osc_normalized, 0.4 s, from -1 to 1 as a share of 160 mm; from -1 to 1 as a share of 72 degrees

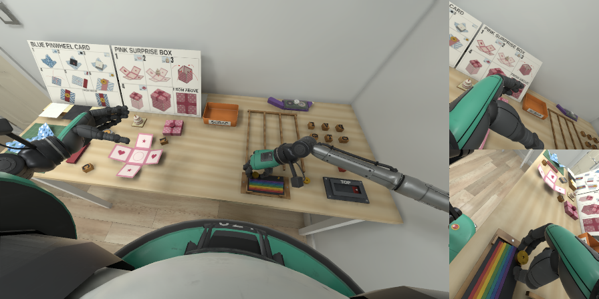R 353 -84 44, 1 -1 -100, 4 100 -1, 29, tips 15 25 124, 24 70 125, 6 69 125, -10 42 62, -21 40 57. L 350 321 285, 43 -84 -34, -90 -44 -4, 96, tips 15 12 123, 21 -106 124, 4 -106 125, -13 -107 122, -28 -104 102. Base. Camera 81 8 618, 55 7 -84, 12 -99 0

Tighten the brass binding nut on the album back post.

[-0.002, 0.003, 0.001, -0.003, 0.001, 0.662, 0.40, 0.000, 0.000, 0.000, 0.000, 0.000, 0.000, 0.000, 0.000, 0.000, 0.000, -0.005, 0.006, 0.000, 0.000, 0.000, 0.000, 0.000, 0.000, 0.000, 0.000, 0.000, -1.00, 0.000, 0.000, 0.000, 0.000, 0.000, 0.000, 0.000, 0.000, 0.000, 0.000, 0.000, 0.000, 0.000, 0.000, 0.000, 0.000, 0.000, 0.000]
